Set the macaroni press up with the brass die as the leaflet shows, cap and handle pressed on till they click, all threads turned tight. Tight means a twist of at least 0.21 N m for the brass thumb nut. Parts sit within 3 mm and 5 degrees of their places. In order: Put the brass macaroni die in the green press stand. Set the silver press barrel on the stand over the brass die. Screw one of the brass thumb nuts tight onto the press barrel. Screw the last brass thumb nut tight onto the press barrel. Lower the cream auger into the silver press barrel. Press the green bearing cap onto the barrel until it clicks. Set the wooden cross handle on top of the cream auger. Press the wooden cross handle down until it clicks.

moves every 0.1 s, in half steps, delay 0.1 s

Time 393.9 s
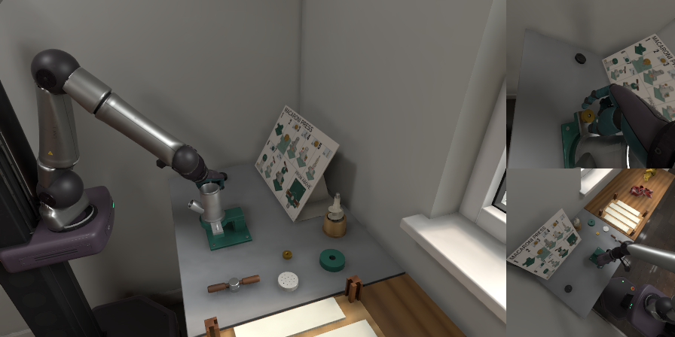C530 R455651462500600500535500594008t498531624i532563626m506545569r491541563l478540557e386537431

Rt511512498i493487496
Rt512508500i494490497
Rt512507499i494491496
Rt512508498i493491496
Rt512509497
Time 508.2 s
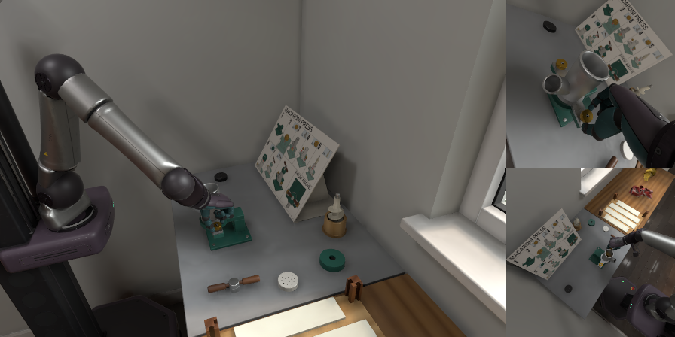C530 R466650428500600500562500578016t513524625i516568625m507544570r490540563l478540556e390539427

Rt486508499i513492500
Rt494509499i507492499
Rt504512499i499489498
Rt511514499i493486496
Rt512514499i492485495
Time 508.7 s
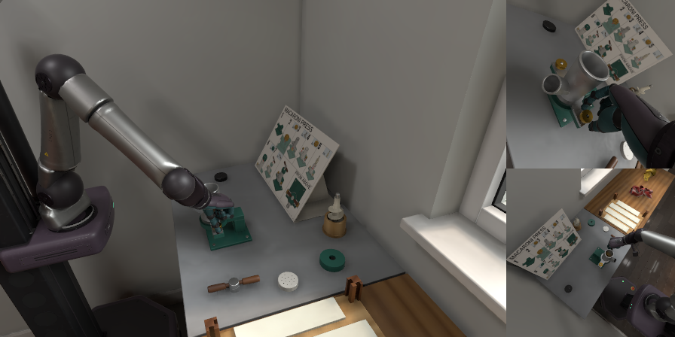C530 R466651429500600500562500578001t500535625i530559625m507544570r490540563l478540556e391539427

Rt512508500i493489496
Rt513508500i493489496
Rt514508498i493489495
Ri493489495
Rt516510497i493488495
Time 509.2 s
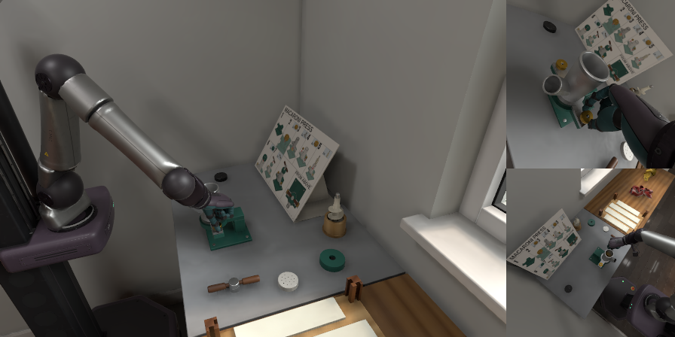C530 R466650429500600500562500579001t501535625i527560626m507544570r490540563l478540556e391539427

Rt516510497i493488495
Rt515511497i495487495
Rt515511497i496487495
hold
Rt511505499i499491497
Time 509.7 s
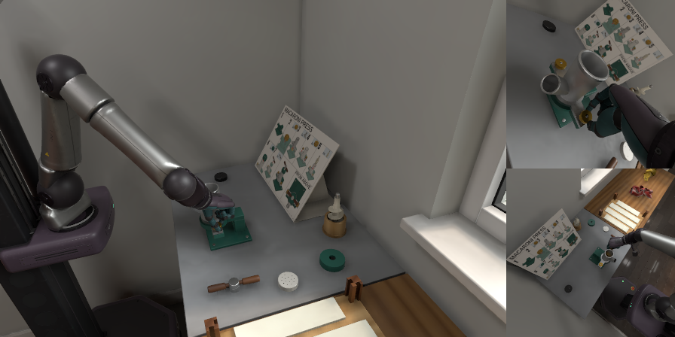C530 R466651429500600500562500579003t504534623i517562625m507544570r490540563l478540556e391539427

Rt510496501i500501500
Rt509490501i500506500
Ri500506500
hold
hold
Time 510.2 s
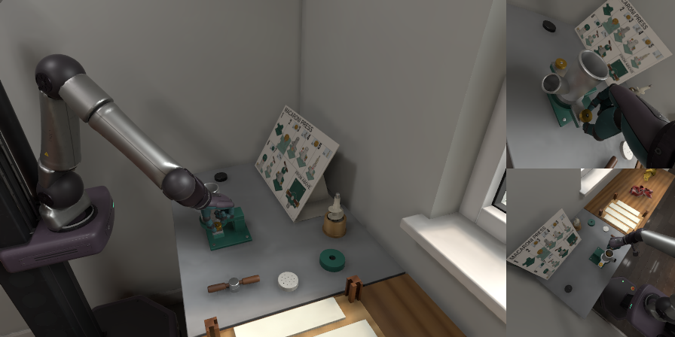C530 R466650428500600500562500578016t513525624i515568625m507544570r490540563l478540556e390539427

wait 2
Rt501500500m500500502r500500501l500500501
Rt502500500r500500502l501499503
hold
R496500499500504500500t501499500i500501500m499500502r500500502l500500502
R496502501500508500500l500500501
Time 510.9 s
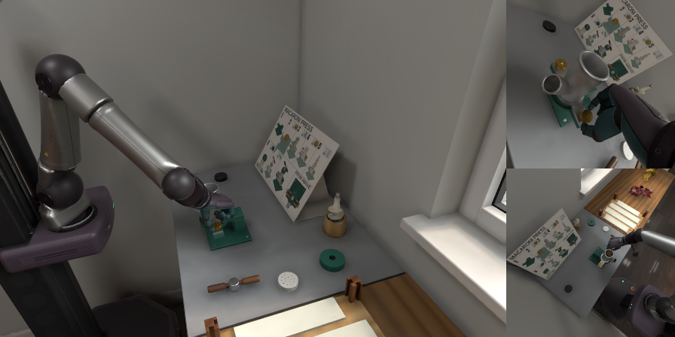C530 R466651429500600500562500578017t515524624i515569625m507544572r491540565l479539559e390539427

R494504501500510500500t500505500i500495500m500500502
R496502501500508500500i500495500
hold
Rt500499500i500497500
Rt501511497i501489497m500500499r500500499l500500499
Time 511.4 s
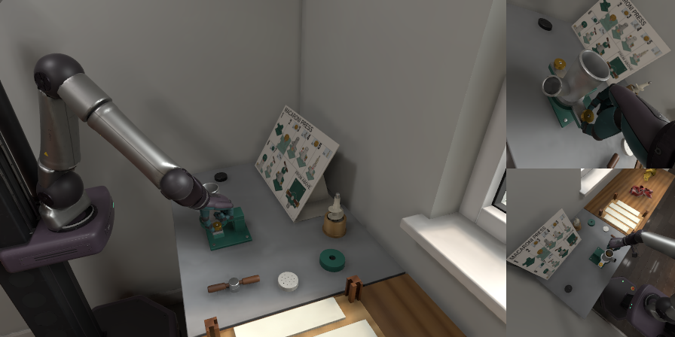C530 R465651429500600500566500575013t515527625i515567626m507543574r491540566l479539560e390539427

Rt502523492i503478492m500500497r500500497l501500497
Rt503532488i505471487
Rt504530488i505472488m500500497r500500497
R498498500500508500500t504530488i505472488m500500497r500500497l501500497
R499498498500524500500t505530488m500500497
R498498500500538500500m500500497r499500497
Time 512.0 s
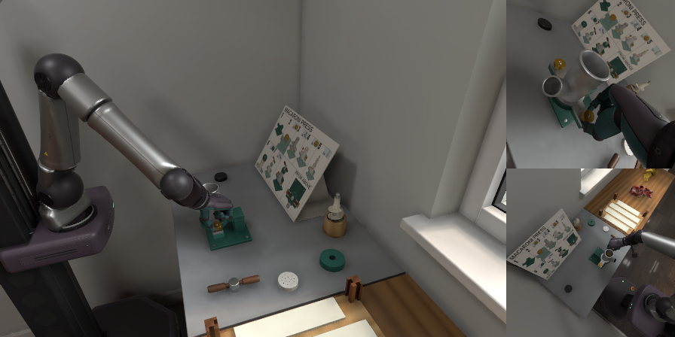C530 R465651429500600500566500575010t514529624i515564625m507544570r491540562l479539556e390539427

R498498500500548498500m500500497r499500497l500500498
R498498500500550498500
R499498498500552498500t508530488m500500497r500501498l500501498
R499498498500550500500
R499498498500546500500t512530488m500501497r500501498
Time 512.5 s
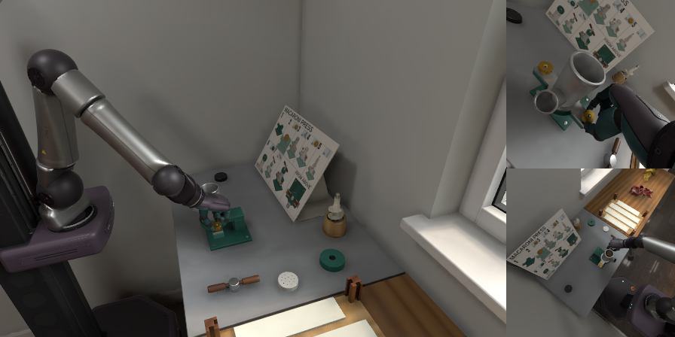C530 R465651429500600500585500553009t509529623i517564625m507544566r490540558l479539553e385537430

R499498498500536500500r500501499l500501499
R499498498500524500500t514530488r500501499
hold
hold
Rt513529488r499501499l500501499
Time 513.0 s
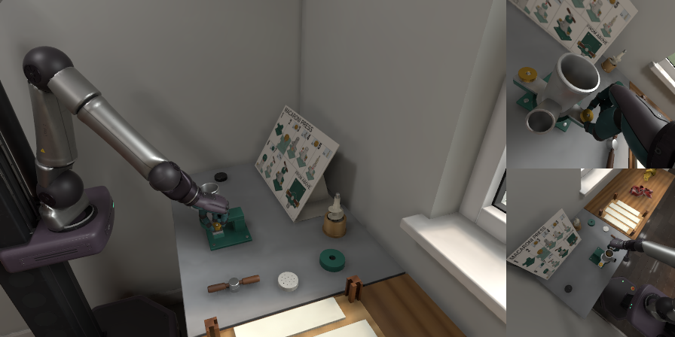C530 R466651428500600500595500532009t510530623i517564625m507545563r490541557l479541552e382535432

hold
hold
R497498505500514500500t514529488r500501499
R497498505500530500500
R497498505500544500500
R497498505500546500500t515530488
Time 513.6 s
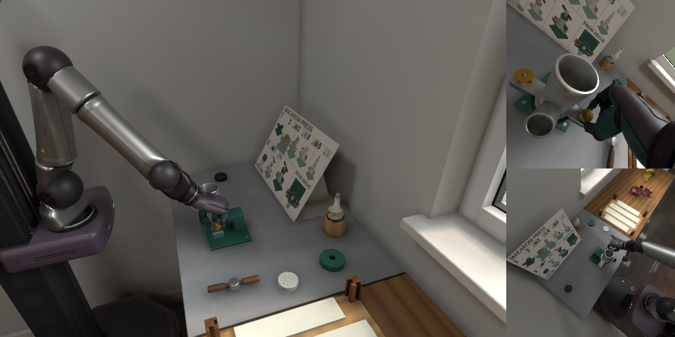C530 R466651428500600500597500523009t511530623i517563625m507545563r490543556l478542551e381535434

R497498505500536500500
R497498505
hold
hold
hold
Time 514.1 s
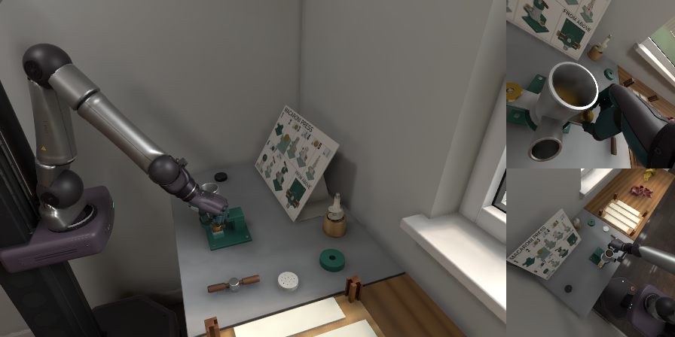C530 R465651428500600500600500505009t513529624i517564625m507545563r490543555l478542551e379535436

Rt514531487i503473488
hold
R498498501502510500500
R498498501502518500500
R497500503500528500500
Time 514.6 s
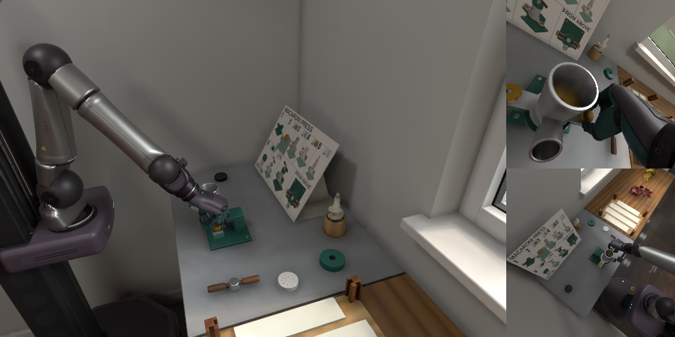C530 R465651428500600500600500503010t514529624i517564625m507545563r490543555l478542551e379534437

R497500503500530500500
hold
R498498501500514500500
hold
hold
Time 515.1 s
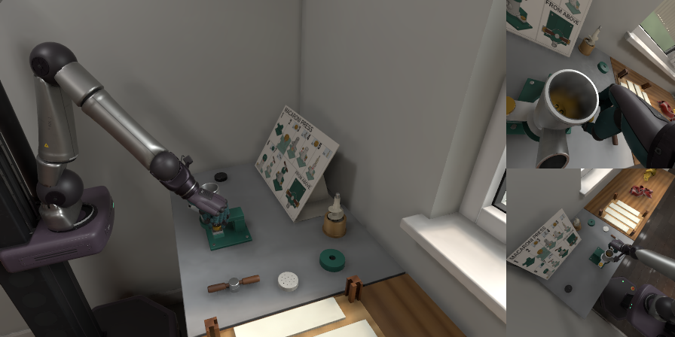C530 R465651428500600500599500488010t515529624i516564625m507545563r490543555l478542551e379535443

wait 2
Rt511524492i502480493
Rt504508498i500493498
Rt500499500i500501500
Rt500497500i500503500
R498500500t501495500i501505500
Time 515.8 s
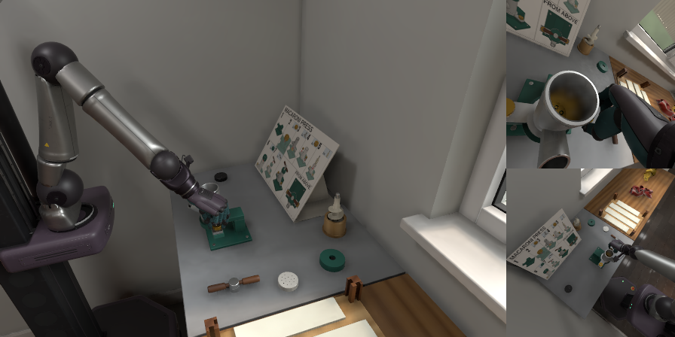C530 R465651429500600500599500487012t514527624i516566625m507545563r490543555l478542551e379535444

Rt501494500i500506500m500499505r500499504l500498504
Rt501496500i499504500m500500506l500499503
Ri499501500m500500506r500498507l501498506
R498500500500496500500t500501500m499500506r500499503
R499500498500484500500t500501500m499499505l500500503
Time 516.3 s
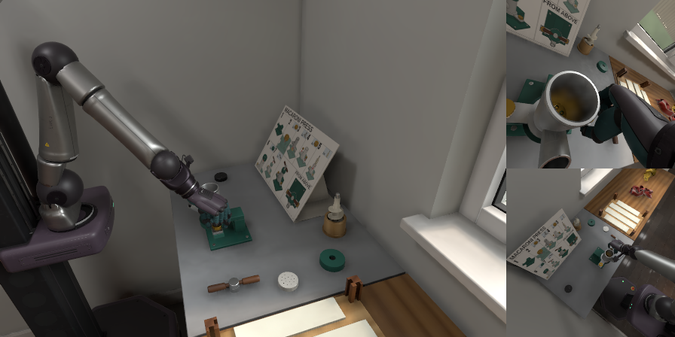C530 R465651429500600500599500487020t515522624i516571625m507544569r490541560l478540554e379535445

R499498498500472500500r500500502l500500502
R499496496500462500500m500500502r500501503l500500502
R499496498500456498500r500500502l501499502
R498496500500454498500r500500502
R500496500500452498500
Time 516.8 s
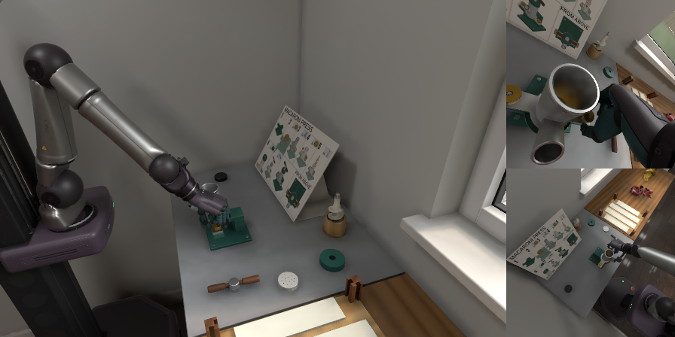C530 R465651429499600499600501504019t515523624i516571625m506543574r490541564l478539559e379534436

R500496500500452498500
R500496500500452500500r500500501e516506483
R498498500502454500500
R498498500502454500500
R496498499502454500500
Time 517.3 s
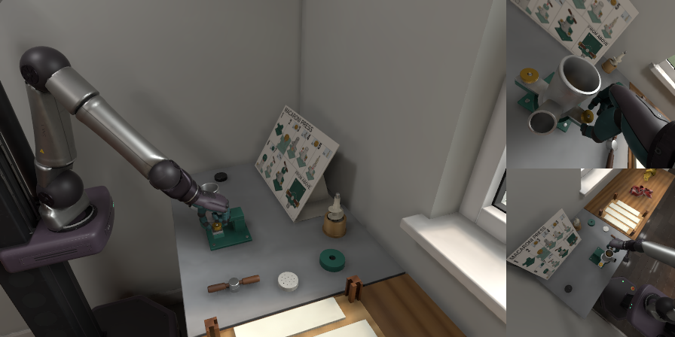C530 R465651429500600499593500536019t515523624i516571625m506543574r490541566l479539559e382535431

R498498500500452500500
R498498500500452500500
R499498498500454500500
R499498498500454500500
R497498497500456500500
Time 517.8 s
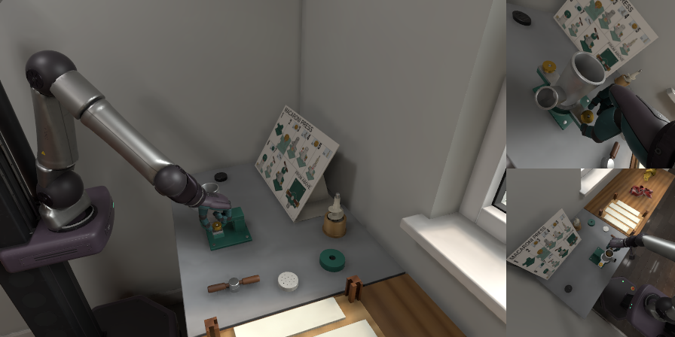C530 R465651429500600500577500564019t515523624i516571625m506543574r490541566l479539559e386537427

R498498500500468500500
hold
hold
hold
R498500500
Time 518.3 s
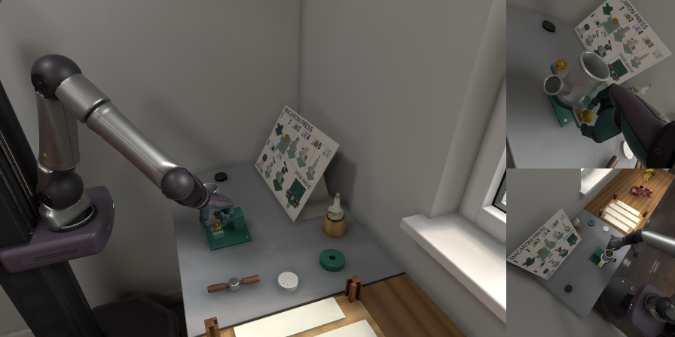C530 R465650429500600500563500578019t515523624i516571625m506543574r490541566l479539559e389539425

hold
Rt500504500i499496500
hold
Rt500504500i500496500
Rt500504500i500495500
Ri500495500
Rt500499500i500495500
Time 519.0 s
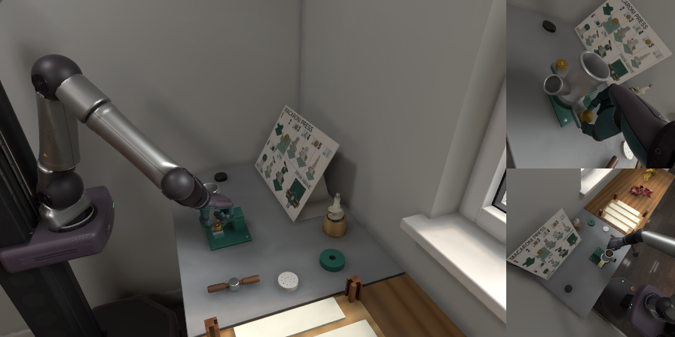C530 R465651429500600500563500578013t515527624i515567625m506543574r490541566l479539559e389539425

Rt500505499i501494498
Rt501512497i502489496m500500497r500500497l500500498
Rt502518495i503484494l501500497
Rt501517495m500500497r500500497
Ri502484495m500500497r500500497l501501497
Rm500500497r500500497
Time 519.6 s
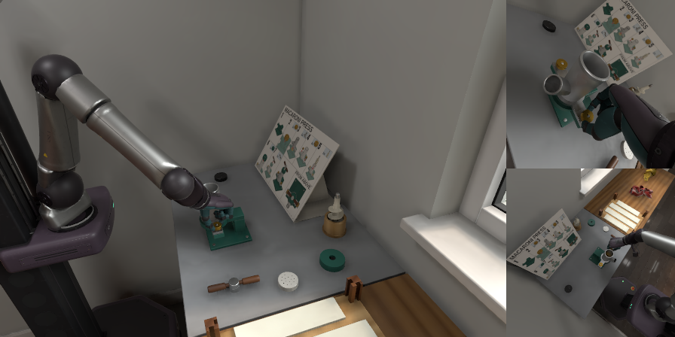C530 R465651429500600500563500578010t515529624i516564625m506544570r490541562l479539556e389539425

Rm500500497l500500498
Rm500500497r500500497l500500498
hold
Rm500500497r500501497l500501498
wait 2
Rm500501498r499501499l500501499
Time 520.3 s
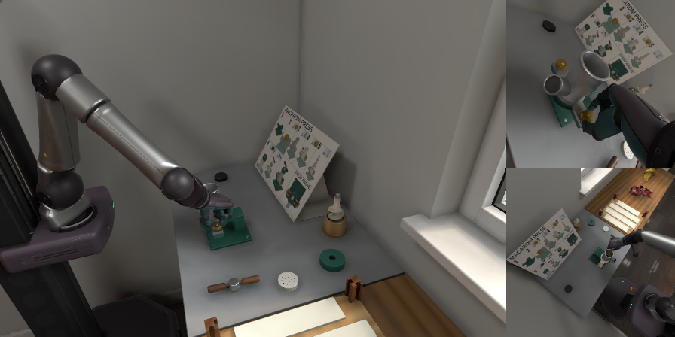C530 R465651429500600500563500578010t515529624i515564625m506544565r490541557l479540552e389539425

hold
hold
Rr500501499l500501499
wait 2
Rt501509497i502491497m500500501r500499501l500499501
Rt500496500i500504500m500500502r500499503l500499502
Rt498495500i501505500m500500503l501499503
Rt493497500i506503500m500500503r500500503
Rt487502500i512498500l501500502
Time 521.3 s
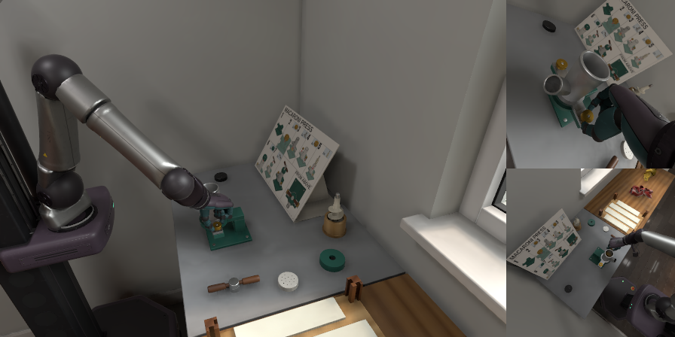C530 R465651429500600500563500578016t514525624i516568625m506545565r490541559l478541553e389539425

Rt485506500i514494500m500500502r500500502
Rt490508500i510492500l500500501
Rt500511500i502490499m500500502
Rt509515498i494485496r500499501l500500501
Rt513517497i491483494
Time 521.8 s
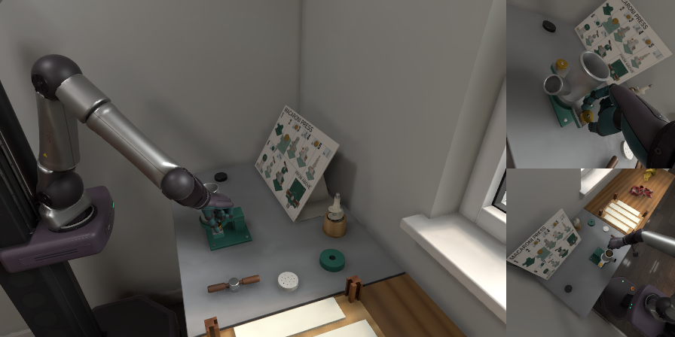C530 R465651429500600500563500578002t500534624i530559625m506545568r490541561l478541555e389539425

Rt515511498i493487495
Ri493487495r500500501
Rt515511498m500500501
Rt515512497i493487494
Rt516513496i493486494l500499501
R499498498500500500500t517514495
R499498498i494485494
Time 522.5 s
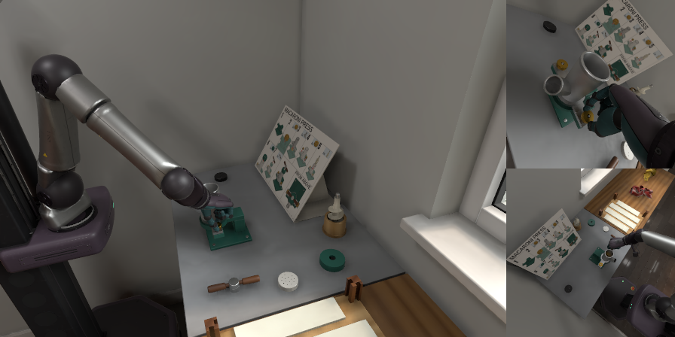C530 R465651429500600500562500578004t502533623i524560625m506545570r490541562l478540556e390539425

Rt518516495
hold
Rt513497501i496504500
Rt513494501i496507500
Rt511494501i497507500
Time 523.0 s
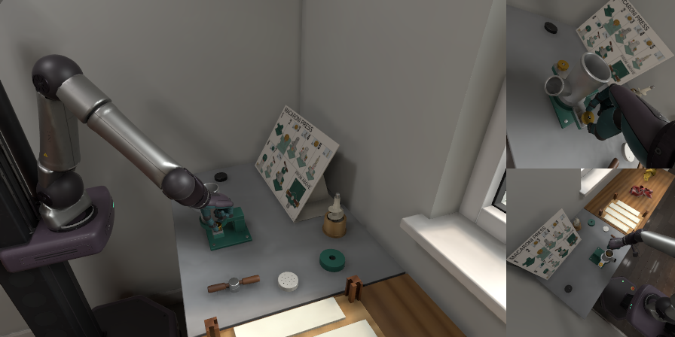C530 R465651429500600500562500579011t506529624i517565626m506545570r490541563l478540557e390539425

Rt501497500i504503499
Rt491501500i510499500
Rt486505500i514495500
Rt487508500i512493500
Rt495510500i505491499
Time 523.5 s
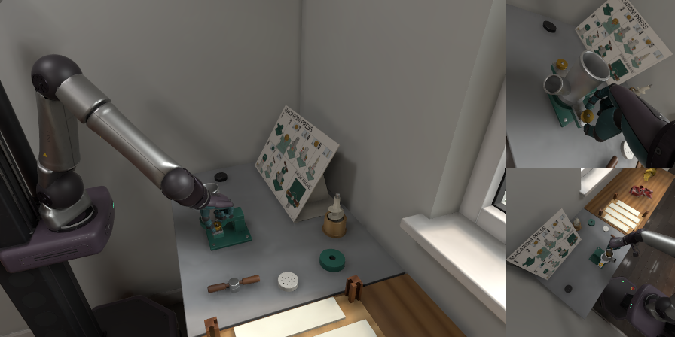C530 R465651429500600500562500578015t506526624i525567625m506545570r490541563l478540557e390539425

Rt505514499i496487497
Rt513517498i492483495
Rt515511499i492486496
Rt515511498i493487495
Rt515511497
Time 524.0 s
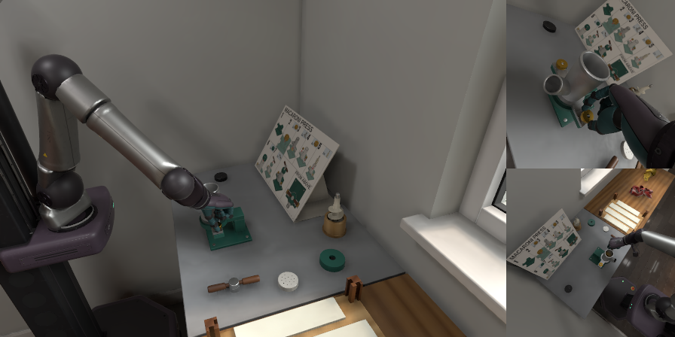C530 R465650429500600500562500578002t502535625i529559625m506545570r490541563l478540557e389539425

Rt515512497i493487494
Rt516513496
Rt516514495i493486493
Rt517515495
Rt517516495i495485494
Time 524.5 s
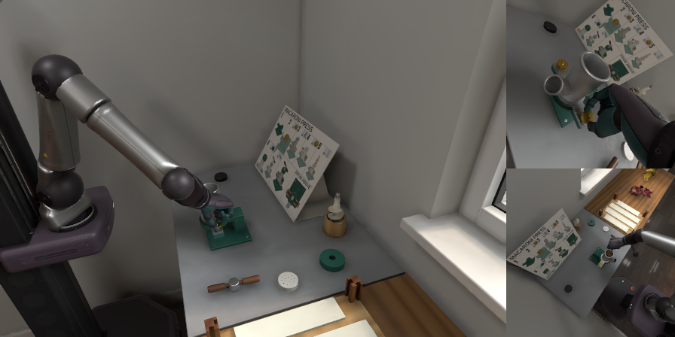C530 R465651429500600500562500579005t503532623i522561625m506545570r490541563l478540557e390539425

Rt518517495
Rt514516495
Rt513509498i499491497
Rt513498500i498502499
Rt513494501i498507500
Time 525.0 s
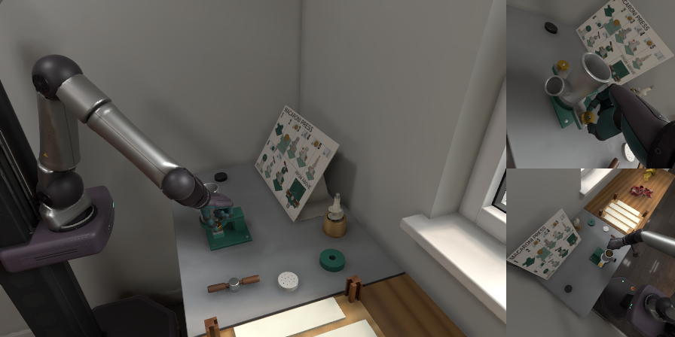C530 R465651429500600500562500579008t503530623i517563625m506545570r490541563l478540557e390539425

hold
hold
hold
hold
hold
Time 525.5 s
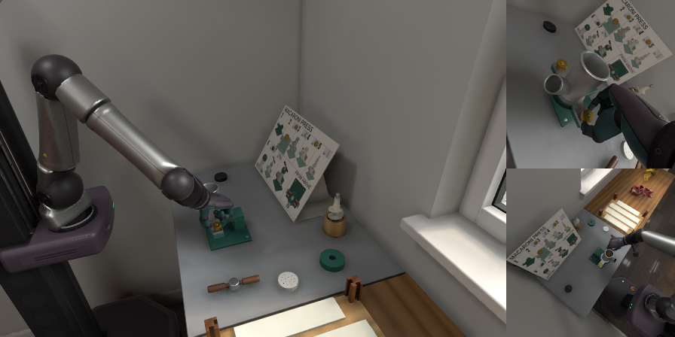C530 R465651429500600500562500578017t515525624i515569625m506545570r490541563l478540557e390539425

Rt500500501m500500502r500500502l500500501
Rr500499503l500500502
Rt500498501i500501501m500500502r500500502
R498500500500504500500m500500502r500500502l501500501
R498502500500510500500t500503500i500499500m500499503l501499501
R498504500500510500500t500506500i500494500
R498502500i500494500
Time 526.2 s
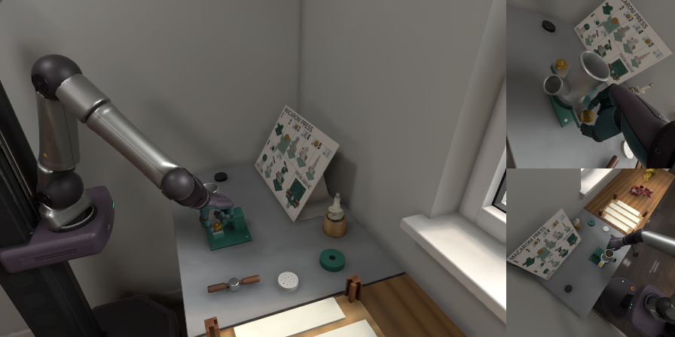C530 R465651429500600500564500576017t515525625i515570626m506544574r490540566l479539559e389539425

Rt500505500i500495500
Rt500502499
Rt501514496i502486496m500500498r500500498l500500499
Rt502525491i504475491m500500497r500500497l500500497
Rt503531487i505469486m500500497l501500497
Ri505470487m500500497r500500497
R498498500500512500500t503531488m500500497r500500497l501501498
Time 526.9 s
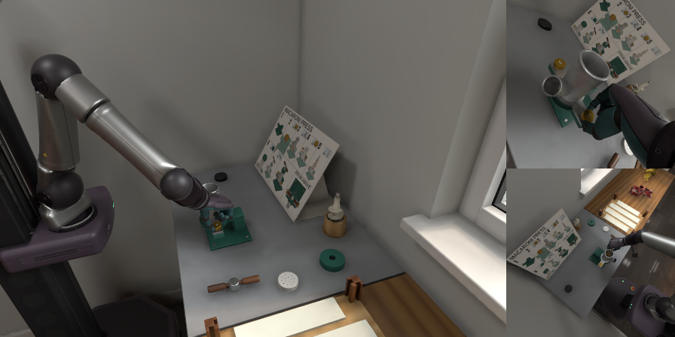C530 R465651429500600500566500575009t516530624i516564626m507543571r490540563l479539557e389539425

R498498501500526500500m500500497l501500498
R498498501500540500500m500500497r500500497l500500498
R498498500500548498500m500500497l500500498
R498498500500550498500
R498498500500550498500t507531488m500500497r500501497l500501498
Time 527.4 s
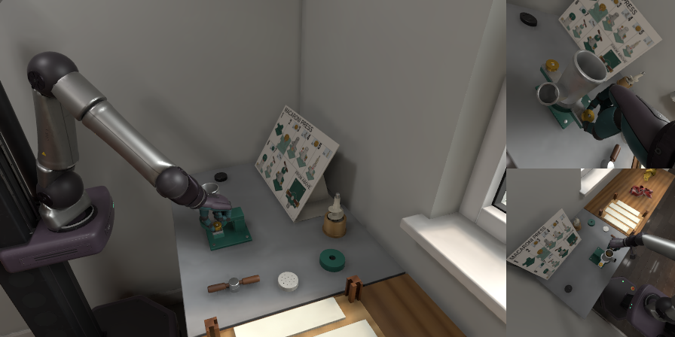C530 R465651429500600500580500560009t512530624i517564625m507544567r490540559l479540554e385537428

R500498498500548500500
R500498498500544500500
R499498498500534500500t512531488m500501498r499501499l500501499
hold
R499498496t516531487r499501499l500501499
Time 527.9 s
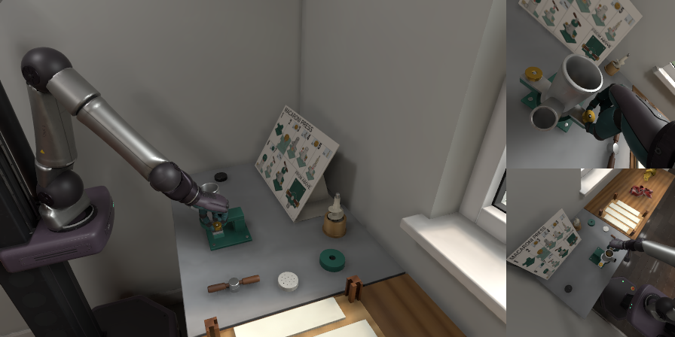C530 R465651429500600500594500535008t507530624i518563625m507544563r490541557l478541552e382535431

hold
hold
Rt516528489i502473488r500501500
Rt508513497i500488496
Rt499499500i499500500r500499500
Rt499497500i499503500r500499500
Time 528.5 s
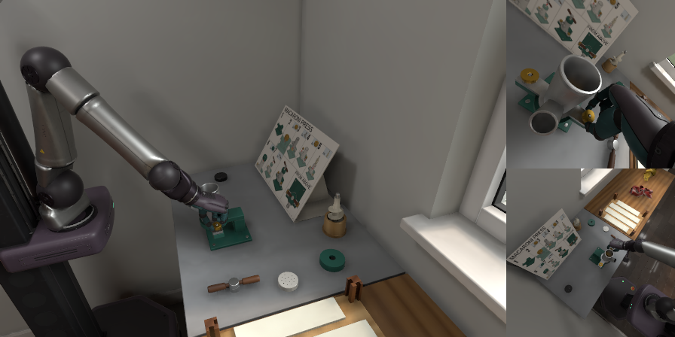C530 R465651429500600500595500532009t508530624i519563626m507545563r490542556l478542551e381535431

Rt500496500i500504500
Rt504493500i499507500m500499504r500499502l500499501
Rt505494501i498507500m500499506r500499506l501498505
Rt506497501i497504500m500500507r500500505l500499504
Rt504498501i498502500m500500506r500500503l500499503
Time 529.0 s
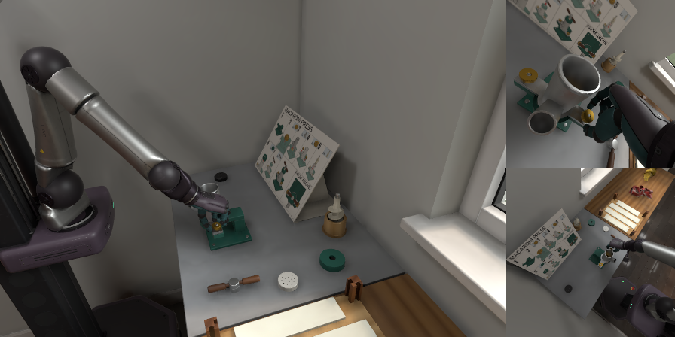C530 R465651429500600500595500532019t510523624i517571626m507544566r490540558l478540552e381535431

R498490501t503497500i499502500m500500505r500500502l500500502
R497476503m500500504r500500502
R497464503500498500500r500500502l501500502
R497458503r500500502
R498466501r500500502l500500502
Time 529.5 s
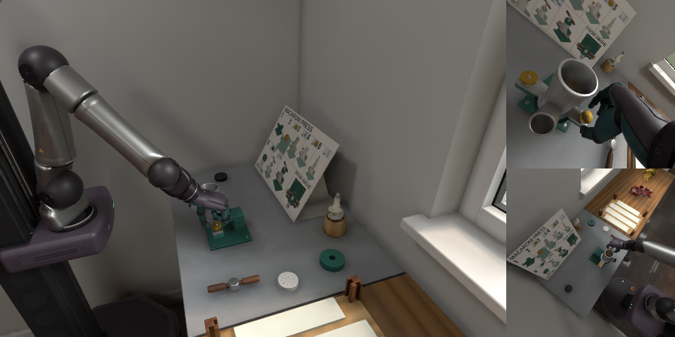C530 R465648429500600500595500532025t514519624i516574626m507544574r490540563l478540557e378534432

R498478500r500500502l500500502
Rr500500502
hold
hold
hold
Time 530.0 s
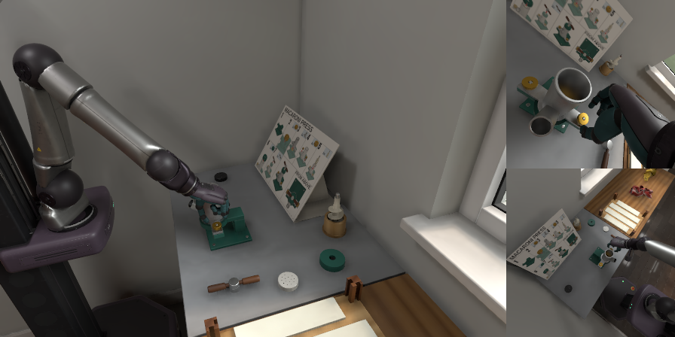C530 R465644429500600500594500533025t515519624i516574626m507544574r490540566l478540559e376534433

Rt500498500i500503500m499500502
Rt500491502i501512502m499502516
Rt500480501i504522501m498519539
Rt501473499i505525499m499543547
Rt501478497i506519496m501553533
Ri505510497m502542513
Rm502526502
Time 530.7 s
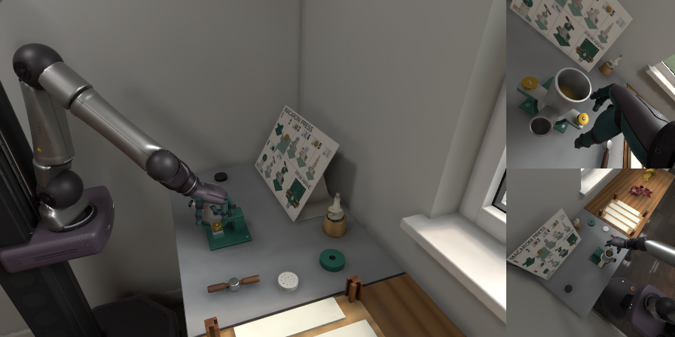C530 R465644429500600500594500533090t515491624i521603625m505589625r490540566l478540559e376534433

Rm500512500
Rt500499500
hold
hold
hold
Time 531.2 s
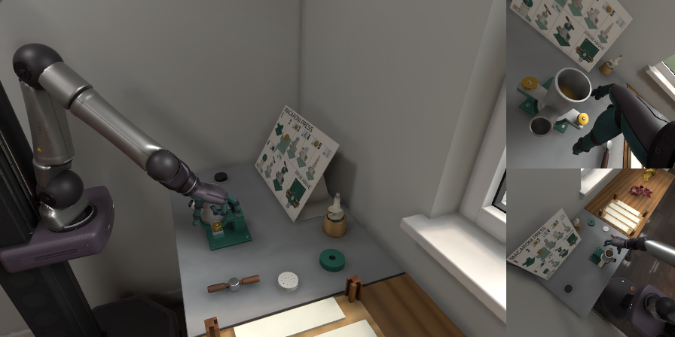C530 R465644429500600500594500533096t515488623i524605624m506606626r490540566l478540559e376534433

R524494504500502498500t500512501i500483501m500488499
R553488509
R587482515501506496500t500513501i500485501m500489500
R611478519501508494500t500512500i500487500m500487500
R626476523502510492500t500513500i500487500m500488500
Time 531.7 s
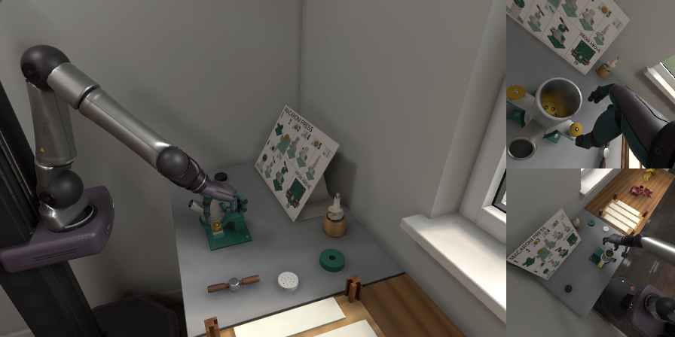C530 R476642431501600501595498530071t515503624i524586625m506592625r490540566l478540559e383536434

R636474525502510492500t500512500i500488500m500488500
R638474524502510490500t500511500i500495500m500488500e584538529
R640474524502510490500t500510500i500495500m500489500
R640474524502510490500t500509499i500494499m500496499r500500499
R642474525502510490500t500501500i500498500m500497500r500499500
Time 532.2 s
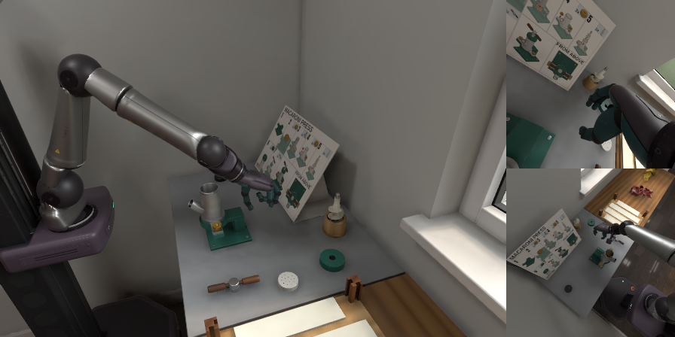C530 R504637436506600502597493524038t515520624i524572625m506574625r490540566l478540559e399543439

R642474525502510490500t500506499i500496499m500496499r500500499
R642476527500510490500t502521495i499490498m500487497r500500498l501500498
R640476526500512490500t500506499i500498500m500498500r500501500l501500500
R638478526500512490500t499495501i500504501m500503501r500500501
R631480522502510490500t499487503
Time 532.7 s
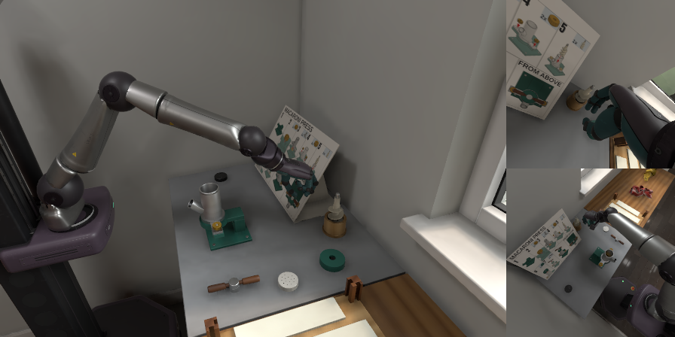C530 R530633440511599502598488517019t516532622i523566624m506567624r490540565l479540558e413553444

R620484521502508490500
R605488518502508492500
R589494516i500501500
R567506512499504494500
R547514510
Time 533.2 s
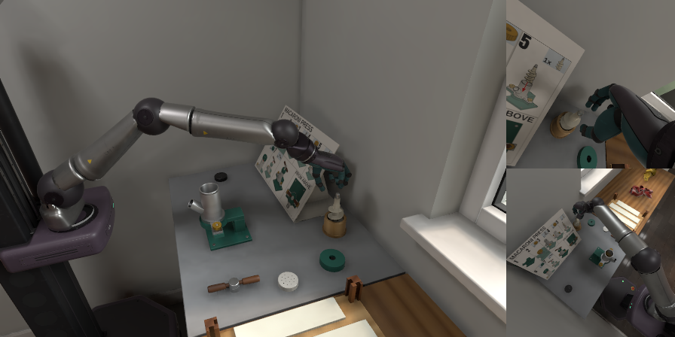C530 R554631444516599502598484512036t515521625i524572625m506572625r490540566l479540559e431575447

R526514504
R512508501500502498500
hold
hold
hold
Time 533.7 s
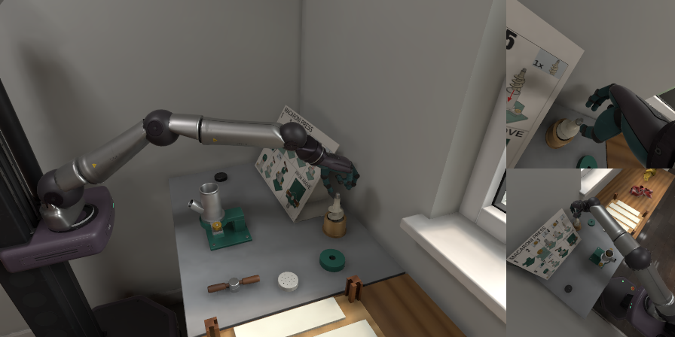C530 R557633445517598502598483511036t515521625i524572625m506572625r490540566l479540559e433580446

hold
R496504501
R496512501
R496520501
R496528499
R496534499
